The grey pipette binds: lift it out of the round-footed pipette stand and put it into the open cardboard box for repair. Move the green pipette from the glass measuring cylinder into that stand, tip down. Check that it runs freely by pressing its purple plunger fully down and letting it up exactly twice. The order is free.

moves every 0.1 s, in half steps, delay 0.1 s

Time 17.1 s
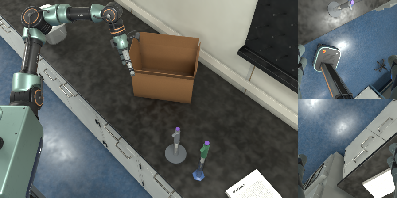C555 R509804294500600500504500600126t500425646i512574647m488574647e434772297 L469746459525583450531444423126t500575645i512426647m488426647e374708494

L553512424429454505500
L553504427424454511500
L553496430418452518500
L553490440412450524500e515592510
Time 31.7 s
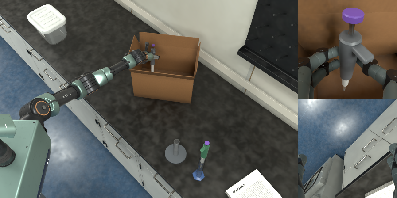C555 R509829294500600500504500600126t500425646i512574647m488574647e434797297 L489843569533567566592493462022t500521645i512482646m488482646e408795479

Lt500501500i500499500m500499500
L492490493t500502500i500498500m500498500
L486476480t500503500i500497500m500497500
L479460463t500504500i500496500m500496500
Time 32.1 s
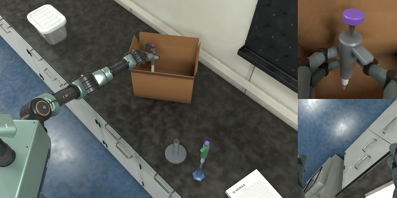C555 R510829294500600500504500600126t500425646i512574647m488574647e434797297 L488842568533567566592492462026t500523646i512480646m488480646e404796481

L493446444500506500500t500511500i500488500m500488500
L515434425500514500500t500514500i500483500m500484500
R497500497 L540432412500522503500m500486500
L557430401502528504500t500507500
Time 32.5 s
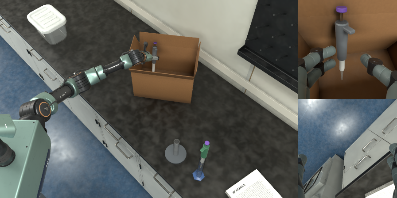C555 R509829294500600500504500600126t500425646i512574647m488574647e434797297 L490831556537567565589493456049t500534646i512468647m488468647e395797485

L562434395502530501500
L559434393503532500500
L555438389503534500500
L549444386503534500500
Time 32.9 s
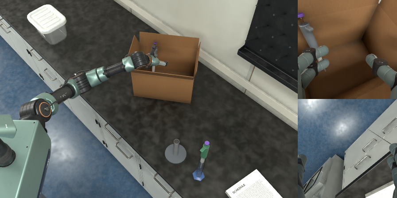C555 R510829294500600500504500600126t500425646i512574647m488574647e434797297 L503817533550566556577495437059t500539646i512462646m488463647e399799482

L546452381503534497500
L546456375503534497500
L538464374503534497500
L535470371501534496500
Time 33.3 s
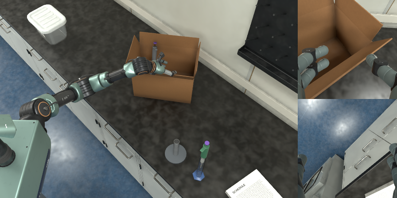C555 R509829294500600500504500600126t500425646i512574647m488574647e434797297 L514808508563564544560496420059t500539646i512462646m488462647e405804476

L531474370502534494500
L528476371502534494500
L528478365502536494500
L525480368502536494500
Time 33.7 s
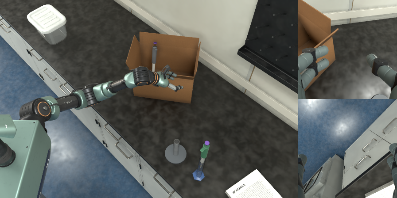C555 R509829294500600500504500600126t500425646i512574647m488574647e434797297 L521803480574561527537496407059t500539646i512462646m488462647e411810465

L522480368502536491500
L520478368502534491500
L518476367502534491500
L517478366502536491500
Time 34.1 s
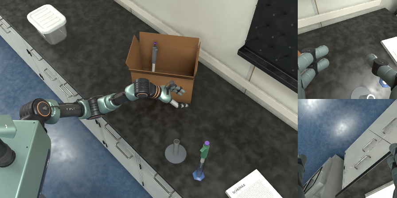C555 R509829294500600500504500600126t500425646i512574647m488574647e434797297 L526799451582556509512497401059t500539646i512462646m488462647e417816450

L515478364502536491500
L512478367502534491500
L510478370501534490500
L507480376499532492500
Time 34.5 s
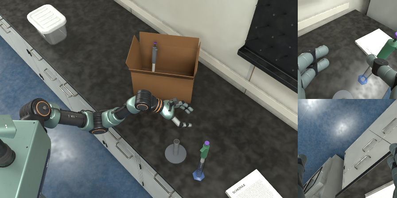C555 R509829293500600500504500600126t500425646i512574647m488574647e434797297 L530794422585551488487499401059t500539646i512462646m488462647e422819431

L503482402501526493500
L500486431500518494500
L499492462
L498496487498504499500
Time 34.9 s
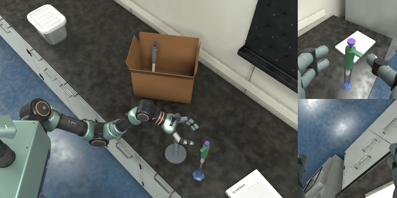C555 R509829293500600500504500600126t500425646i512574647m488574647e434797297 L531791403584547474471500404059t500539646i512462646m488462647e424818420

hold
hold
hold
hold
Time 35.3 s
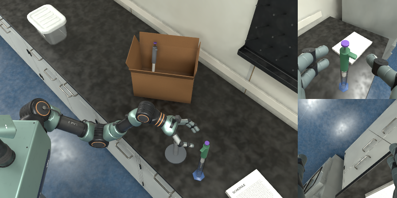C555 R509829293500600500504500600126t500425646i512574647m488574647e434797297 L531791402584547473470500405059t500539646i512462646m488462647e424818421

hold
L497500503
hold
hold
hold
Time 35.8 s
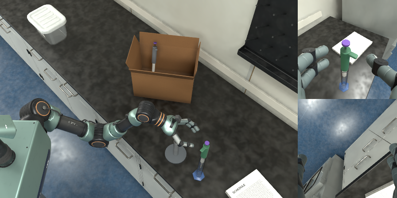C555 R509829293500600500504500600126t500425646i512574647m488574647e434797297 L531791402584547473470500405059t500539646i512462646m488462647e424818421

L489524504t500495500i500505500m500505500
L483552507
L483574507500500497500t500495500i500505500m500505500
L492580503t500495500i500505500m500505500
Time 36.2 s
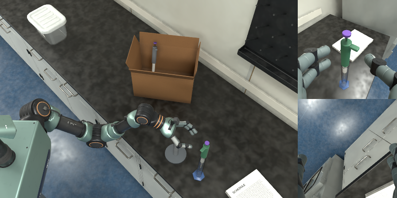C555 R509829293500600500504500600126t500425646i512574647m488574647e434797297 L529801403584546473470500405051t500535646i512466646m488467647e418824423

L513582498500500494500t500497499i500502500m500502500
L535574491498500493500t500497500i500503500m500503500
L553556482497500495500t500496500m500503500
L561534479t500500501i500501500m500501500
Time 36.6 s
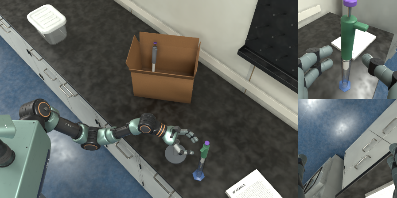C555 R509829293500600500504500600126t500425646i512574647m488574647e434797297 L536817402586543472470500405044t500531645i512469647m488470647e414827421

L554518481
L540510487t500501500
L519502493
L504496498
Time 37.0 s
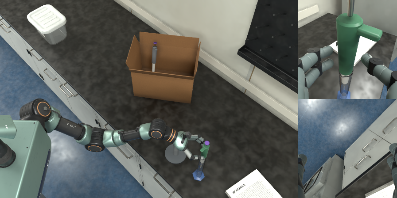C555 R510829293500600500504500600126t500425646i512574647m488574647e434797297 L545820399586543472470500405044t500531646i512470647m488470647e420822418

hold
hold
Lt500495500i500504500m500504500
Lt500488500i500512500m500512500
Lt500488500m500512500
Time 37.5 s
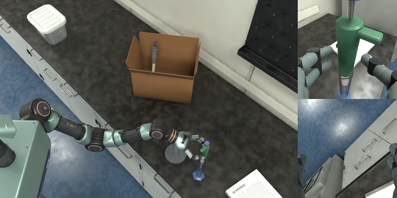C555 R509829293500600500504500600126t500425646i512574647m488574647e434797297 L545820399586543472470500405040t500529646i512471647m488472647e420822418

Lt500489500i500512500m500512500
Li500505500m500505500
Lt500497498i500501499m500502499
Lt500493497i500504498m500505498
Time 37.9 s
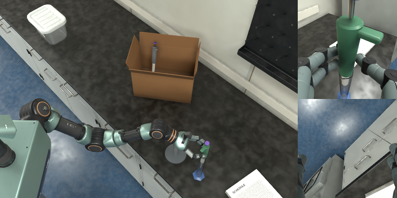C555 R509829293500600500504500600126t500425646i512574647m488574647e434797297 L545820399586543472470500405023t500520647i512480647m488480648e420822418

Lt500489495i500507497m500508496
L497494500
L497472500t500489496i500508498m500509497
L497442500
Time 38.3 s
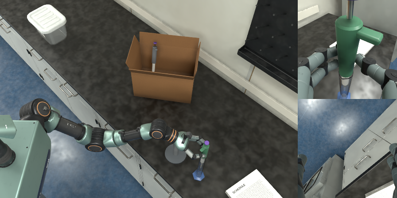C555 R509829293500600500504500600126t500425646i512574647m488574647e434797297 L545820399586543472470500405022t500519645i512480646m488480646e420822418

L497412500
L497394500
L497388500
L497386500
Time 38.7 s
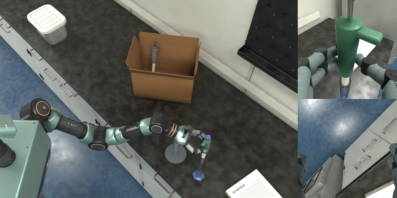C555 R509829293500600500504500600126t500425646i512574647m488574647e434797297 L545804399586543472470500405022t500519645i512480647m488480646e425818418

L497386500
L495392503
L476410524
L454434547
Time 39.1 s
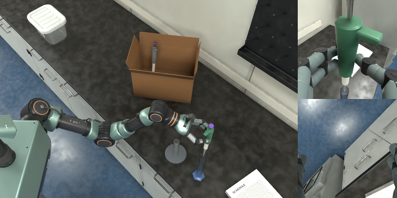C555 R510829293500600500504500600126t500425646i512574647m488574647e434797297 L545781399586543472470500405022t500519645i512480647m488480646e434807417

L435470568
L426504579
L427532580
L430550574
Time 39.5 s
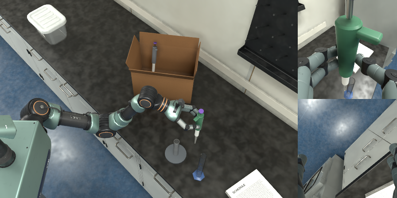C555 R509829293500600500504500600126t500425646i512574647m488574647e434797297 L533773412586543473470500405022t500519645i512480647m488480647e431809431

L439566564
L447580552
L457596540
L471598527
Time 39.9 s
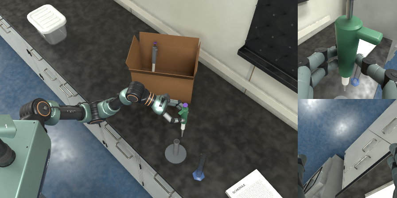C555 R509829294500600500504500600126t500425646i512574647m488574647e434797297 L519790427586543473470500405022t500519645i512480647m488480647e408819457

L484580515
L492558506
L496532499
R497498497
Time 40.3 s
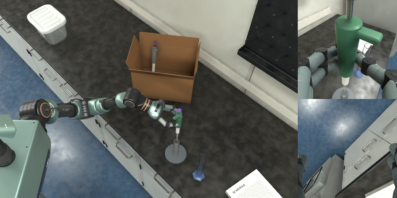C555 R509829294500600500504500600126t500425646i512574647m488574647e434797297 L517805430586542472470499405022t500519645i512480647m488480647e400822460

hold
hold
L497496500
hold
L496508499
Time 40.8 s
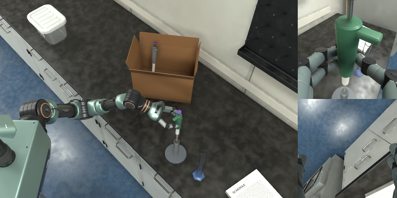C555 R509829294500600500504500600126t500425646i512574647m488574647e434797297 L517806430586543472470500405022t500519645i512480647m488480647e399822460

L494530498501500498500
L494552498
L496568499501500498500
L496570499
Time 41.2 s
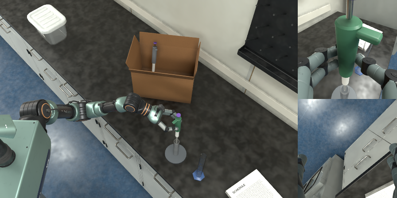C555 R509829293500600500504500600126t500425646i512574647m488574647e434797297 L516817430586542473470500405022t500519645i512480647m488480647e394826458

L496564499
L497546500
L497520497
hold
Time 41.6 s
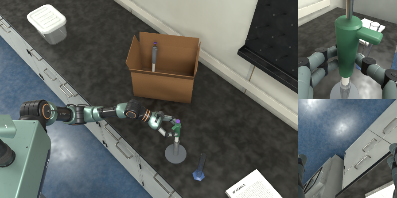C555 R509829293500600500504500600126t500425646i512574647m488574647e434797297 L516827430587542473470501405022t500519645i512480647m488480647e391828456

hold
L497496500
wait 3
L498496499
hold
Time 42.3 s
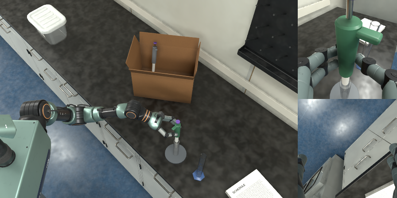C555 R509829293500600500504500600126t500425646i512574647m488574647e434797297 L516827430586542473470501405022t500519645i512480647m488480647e391828455

hold
hold
L496506499
L496518499
L496528499
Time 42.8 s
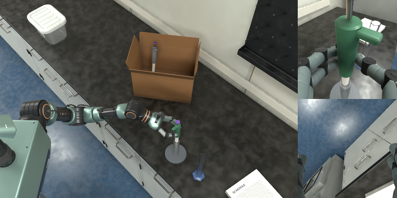C555 R509829293500600500504500600126t500425646i512574647m488574647e434797297 L516829430586542473470501405022t500519645i512480647m488480647e390829455

L497534497t500490497i500509497
L497546497
L498552499
L497548500
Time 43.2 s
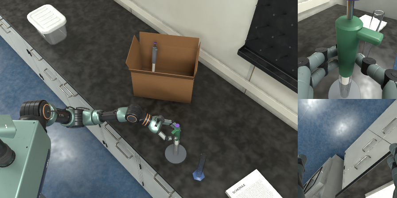C555 R509829293500600500504500600126t500425646i512574647m488574647e434797297 L516839430586542473470501405022t500520646i512481646m488480646e388831452

L496534499
L496516499
hold
hold
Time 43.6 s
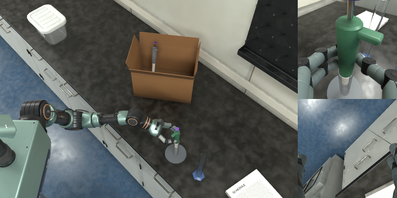C555 R509829293500600500504500600126t500425646i512574647m488574647e434797297 L516844430587542473470501405022t500520646i512481646m488480646e387832450

Lt500495499i500504499m500504499
L493496502t500499500i500501500m500501500
L475492507t500501500i500498500m500498500
L454484513t500502500i500497500m500497500
L442464521t500504500i500496500m500496500
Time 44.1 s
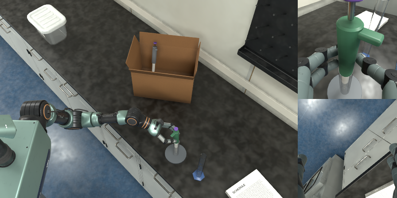C555 R510829293500600500504500600126t500425646i512574647m488574647e434797297 L513843431587542473470501405025t500521646i512479647m488479647e382831455

L441444525502500501500t500509500i500492500m500492500
L462426525502500507500t500516499i500485500m500485500
L489418522504500514500t500514499i500486500
L518414519506500521500
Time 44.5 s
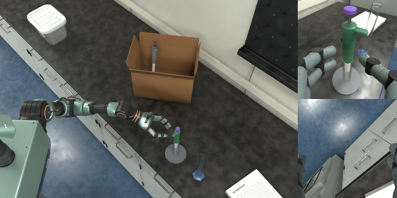C555 R509829294500600500504500600126t500425646i512574647m488574647e434797297 L503831436585545473470501405046t500532646i512469647m488469647e379821471

L536416516509500526500t500504500
L555432511508500531500m500498500
L563448504509500532500
L556476496507500525500
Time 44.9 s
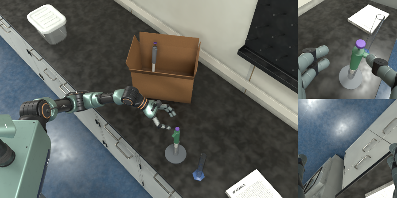C555 R509829294500600500504500600126t500425646i512574647m488574647e434797297 L513816440574562476470500405059t500539646i512462647m488463647e404817463

L541502493505500515500
L520510496503500508500
R494496500
hold
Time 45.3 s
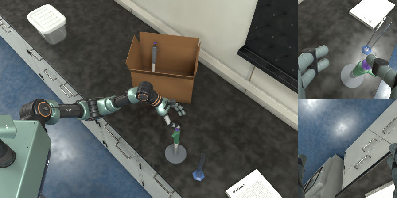C555 R510829293500600500504500600126t500425646i512574647m488574647e434797297 L520816439567571478469500405059t500539646i512462647m488462647e413816455

hold
L498506499
L498516499
L497524497
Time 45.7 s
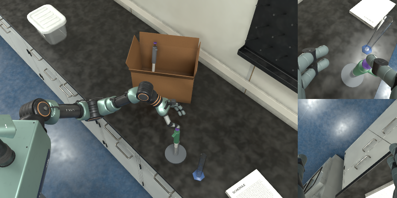C555 R509829293500600500504500600126t500425646i512574647m488574647e434797297 L520817439567571478469500405059t500539646i512462647m488462647e412817455

L496526499
L497526500
L497524500
L497518500
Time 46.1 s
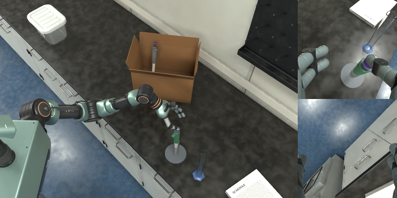C555 R509829293500600500504500600126t500425646i512574647m488574647e434797297 L520821439567570478470499405059t500539645i512462647m488462647e411818455

Lt500501500
hold
hold
L499496502
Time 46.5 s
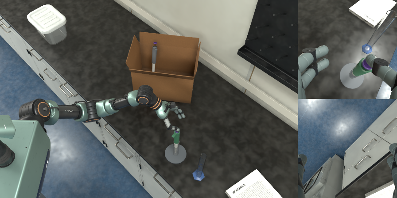C555 R509829293500600500504500600126t500425646i512574647m488574647e434797297 L520822439568570477470499405059t500539645i512462647m488462647e410819455

L499480502
L499466502t500502501
L497466500
L496474499
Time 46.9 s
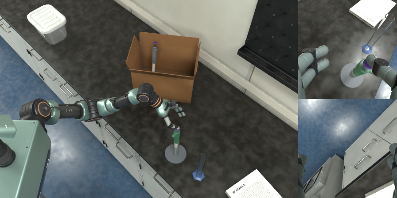C555 R510829294500600500504500600126t500425646i512574647m488574647e434797297 L520817439567571478470499405061t500540646i512462647m488462647e413817455

L496490499t500499500
L497504500
L497516500
L498524499
